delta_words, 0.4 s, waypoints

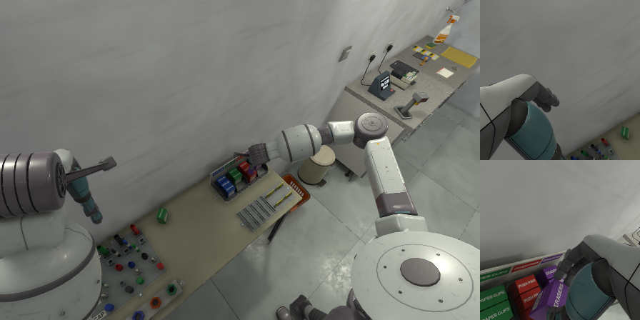R 155 1020 743, 1 100 2, 21 -2 98, 46, tips 21 24 153, 34 91 154, 9 91 155. L -315 511 261, 0 100 0, 63 0 -78, 119, tips 21 14 152, 30 -130 154, 6 -130 154. Base. Camera 1197, 7 81 59, 100 -8 0

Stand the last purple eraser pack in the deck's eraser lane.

R right 34 down 1 away 21 cw 18 tipright 1 close 15t499510499i499494499m501495499 L right 0 B500500500
